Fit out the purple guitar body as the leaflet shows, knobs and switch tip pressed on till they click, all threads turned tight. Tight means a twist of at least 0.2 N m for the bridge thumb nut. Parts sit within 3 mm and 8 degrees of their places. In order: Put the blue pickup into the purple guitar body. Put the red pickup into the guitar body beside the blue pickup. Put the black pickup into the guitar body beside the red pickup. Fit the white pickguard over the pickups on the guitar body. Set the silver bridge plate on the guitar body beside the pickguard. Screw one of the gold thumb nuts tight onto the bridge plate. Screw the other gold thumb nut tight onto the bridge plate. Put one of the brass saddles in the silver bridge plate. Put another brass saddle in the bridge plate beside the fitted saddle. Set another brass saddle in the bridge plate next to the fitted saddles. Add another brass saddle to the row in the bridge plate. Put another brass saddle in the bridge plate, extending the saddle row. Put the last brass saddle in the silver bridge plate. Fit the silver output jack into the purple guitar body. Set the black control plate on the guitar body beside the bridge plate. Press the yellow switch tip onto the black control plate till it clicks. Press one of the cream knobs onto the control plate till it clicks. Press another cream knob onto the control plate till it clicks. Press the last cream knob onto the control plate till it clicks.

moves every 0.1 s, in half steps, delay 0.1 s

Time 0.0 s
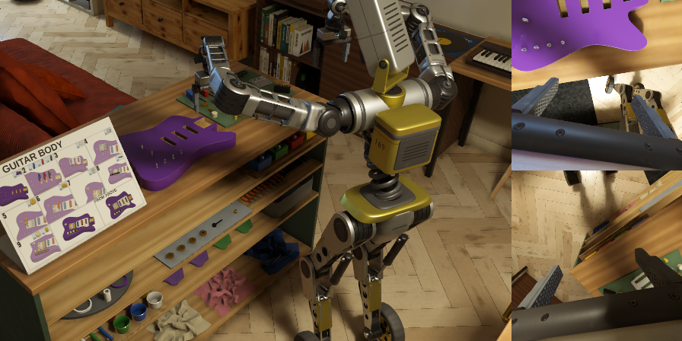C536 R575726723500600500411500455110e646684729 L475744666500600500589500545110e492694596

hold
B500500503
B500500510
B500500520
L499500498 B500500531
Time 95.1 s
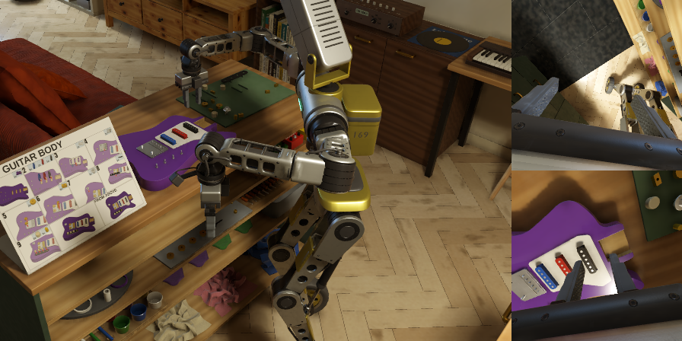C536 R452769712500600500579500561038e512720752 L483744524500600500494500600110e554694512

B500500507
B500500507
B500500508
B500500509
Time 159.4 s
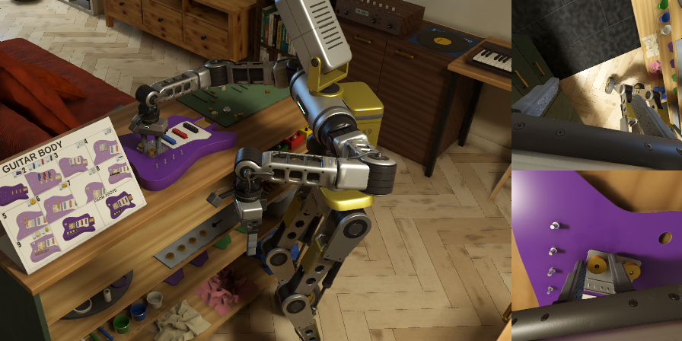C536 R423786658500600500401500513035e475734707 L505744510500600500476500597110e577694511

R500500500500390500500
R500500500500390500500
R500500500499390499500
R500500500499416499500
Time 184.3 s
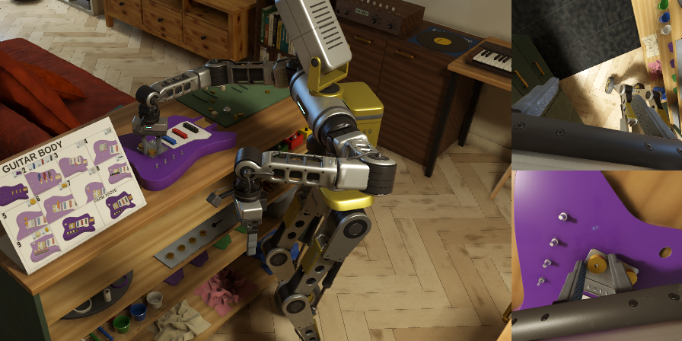C536 R423787658500600500400500491035e475733708 L505744510500600500476500597110e577694511

R500500500500438500500
R500500500499478499500
hold
R500500500500500500465
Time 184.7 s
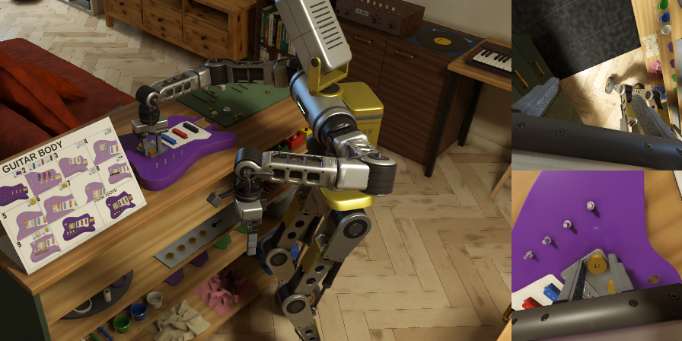C536 R423787659501600500411500454035e475733708 L505744510500600500476500597110e577694511

hold
hold
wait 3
R501500499500546500500
R501500499500590500500
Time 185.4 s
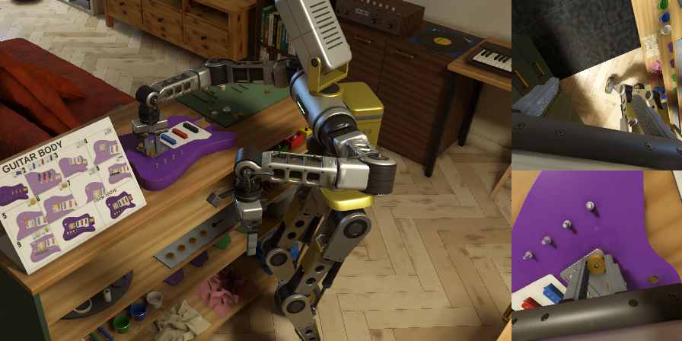C536 R423787658500600500411500454025e475733708 L505744510500600500476500597110e577694511

R501500501500604500500
R501500501500606500500
R501500501500608500500
R500500500500608500500
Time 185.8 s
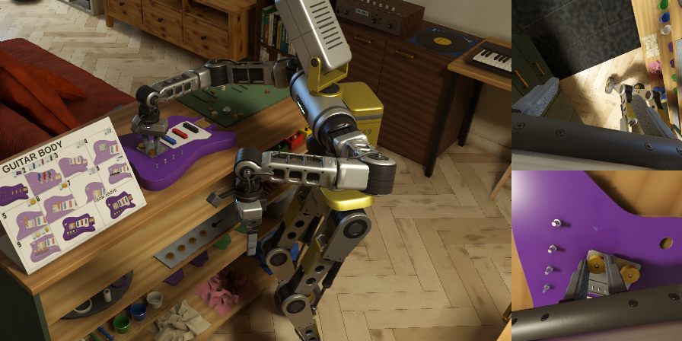C536 R423787658500600500403500526024e475734708 L505744510500600500476500597110e577694511

R500500500501606499500
R500500500501606499500
R501500501500608500500
R501500501500608500500
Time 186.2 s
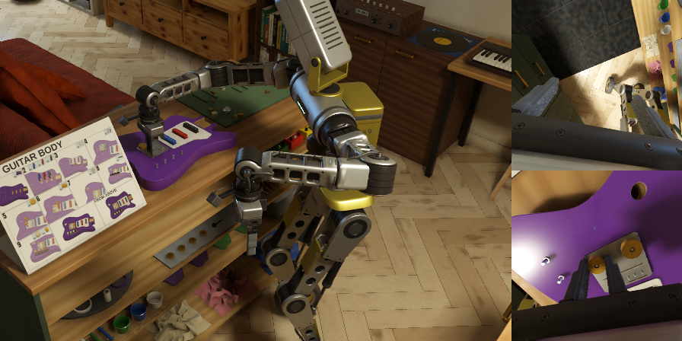C536 R423787658500600500452500588024e476735707 L505744510500600500476500597110e577694511

R501500501500606500500
R500500500500606500500
R500500500501608499500
R501500501501608499500
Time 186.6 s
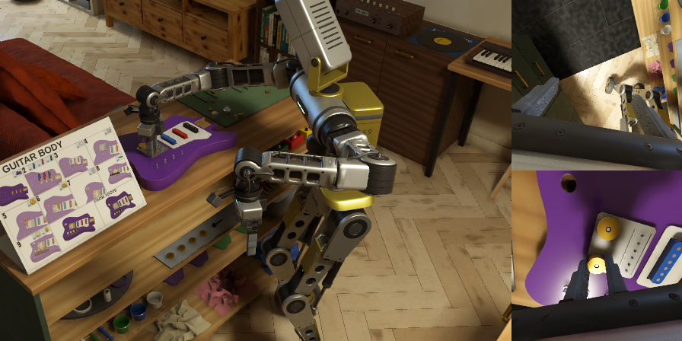C536 R423787658500600500531500595024e476737707 L505744510500600500476500597110e577694511

R501498501500606500500
R501498501500606500500e500514494
R501498501501606499500
R501498501501600499500
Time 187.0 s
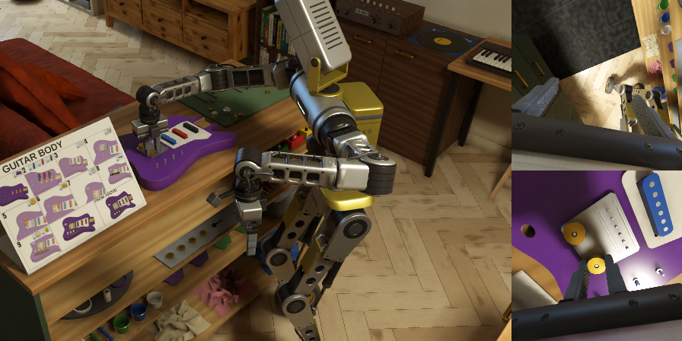C536 R423787658500600500590500543024e476739707 L505744510500600500476500597110e577694511

R501498501500564500500
R501498501500524500500
hold
hold
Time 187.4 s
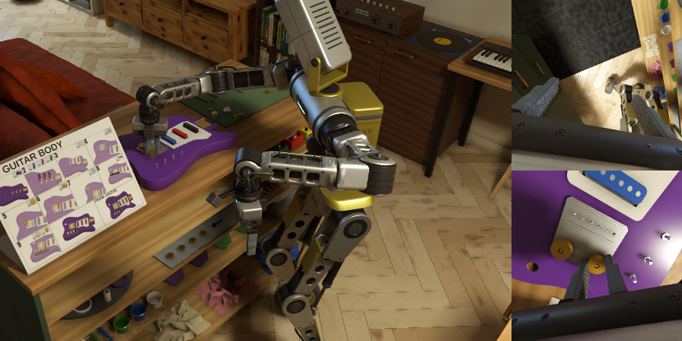C536 R423787658500600500600500498024e477740706 L505744510500600500476500597110e577694511

R500498500500536500500
R500498500500564500500
R500498500500548500500
R500500500500520500500
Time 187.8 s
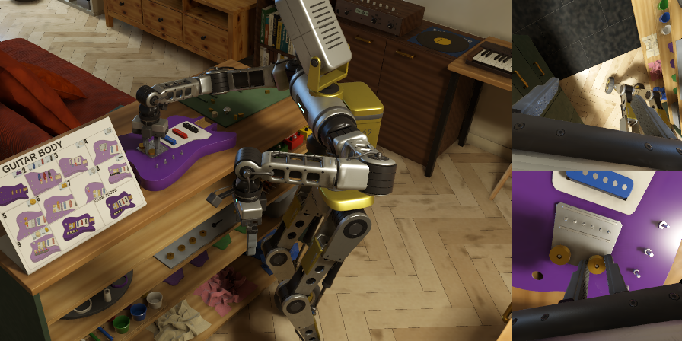C536 R423787658500600500597500476025e477741706 L505744510500600500476500597110e577694511

hold
hold
R500500500500502500510
hold
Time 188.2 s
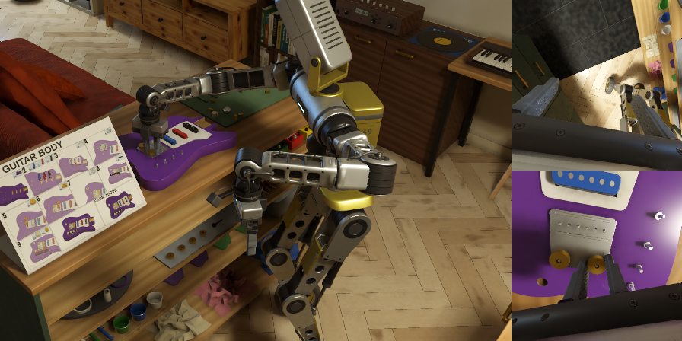C536 R423787658500600500595500469025e477741706 L505744510500600500476500597110e577694511

hold
hold
R500500500500484500500
R500498500500454500500
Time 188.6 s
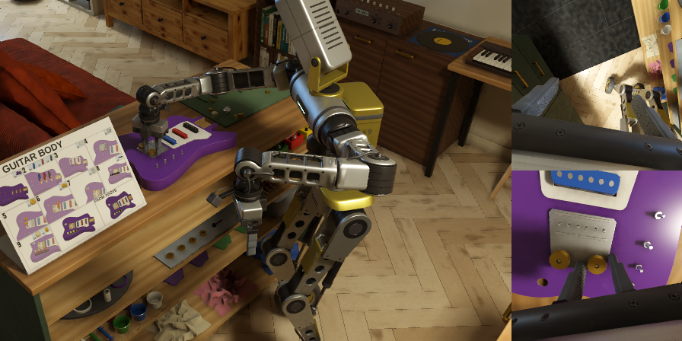C536 R423787658500600500595500469035e477741706 L505744510500600500476500597110e577694511

R500498500500432500500
R500500500500424500500
R500500500500424500500
R500500500500426500500
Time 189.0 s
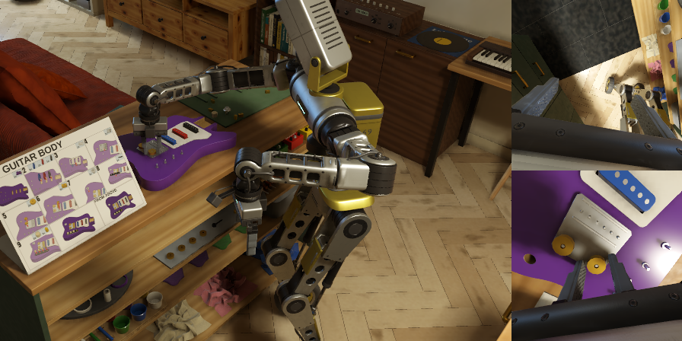C536 R423787658500600500598500520035e476740706 L505744510500600500476500597110e577694511

R501500499500442500500
R501500499500472500500
R500500500
hold
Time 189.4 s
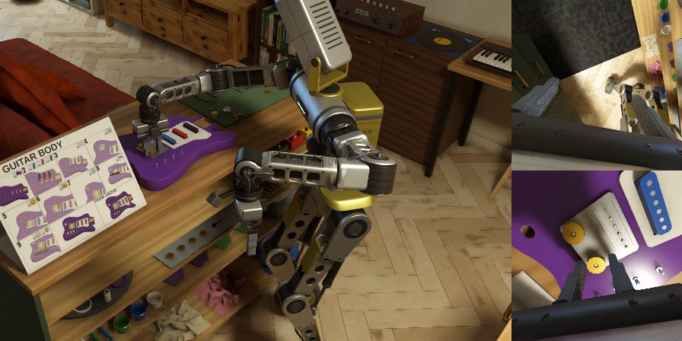C536 R423787658500600500586500551035e476739707 L505744510500600500476500597110e577694511

R500500500500500500465
R500500500
hold
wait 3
R501500501500534500500
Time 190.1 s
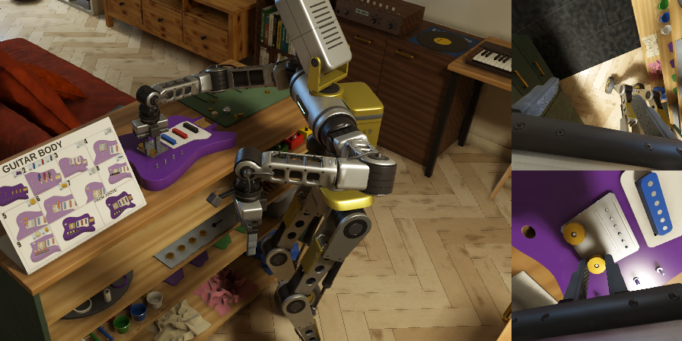C536 R423787658500600500586500551025e476739707 L505744510500600500476500597110e577694511

R501500501500562500500
R501500501501548499500
R501500501500520497500
hold
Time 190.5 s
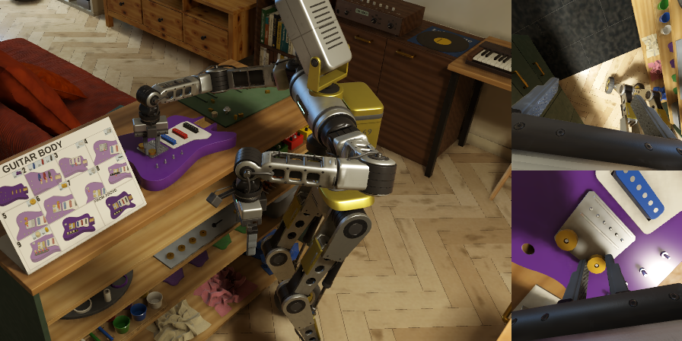C536 R423787658500600500597500525026e476739706 L505744510500600500476500597110e577694511

R501500501500502500500
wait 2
R501500501500502500510
R501500501500502500508
hold
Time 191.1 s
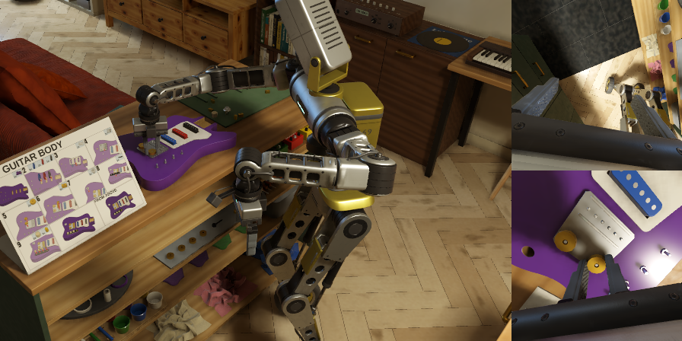C536 R423787658500600500597500523031e476739706 L505744510500600500476500597110e577694511

hold
hold
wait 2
R500482500
R501464501
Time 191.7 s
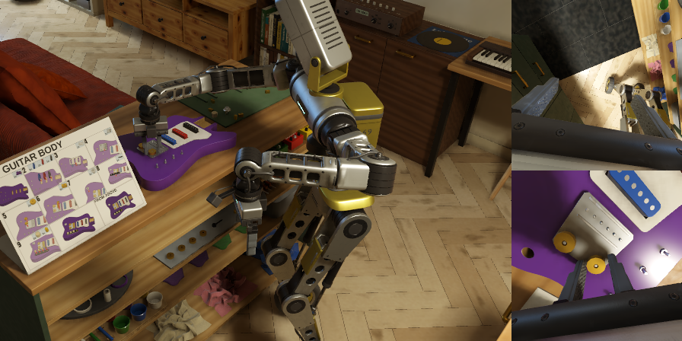C536 R423787659500600500597500523034e476739707 L505744510500600500476500597110e577694511

R512454516
R525454537
R541464560
R556478576
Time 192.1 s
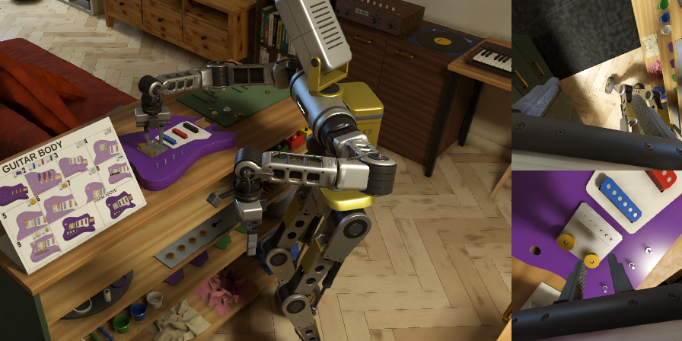C536 R426778662500600500597500523034e477736712 L505744510500600500476500597110e577694511

R563486584e545488594
R564490585e554480594
R565494586
R565500586
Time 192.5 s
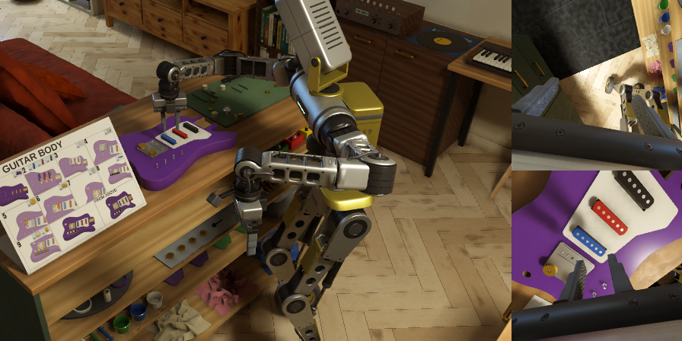C536 R439774680499600500597501523034e487734732 L505744510500600500476500597110e577694511

R561500588
R557500589
R552500593501502499500
R548502594
